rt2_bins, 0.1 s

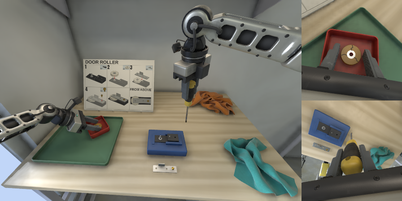R 463 -204 254, 8 -13 -99, 46 -87 15, 33. L 594 180 28, 29 -66 -69, -91 -41 0, 50. Base. Head -9 34. Camera 127 -14 470, 81 -13 -57, -16 -99 0

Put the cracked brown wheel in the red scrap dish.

0 128 128 128 128 128 128 202 128 128 130 128 128 128 121 128 128 128 128 128
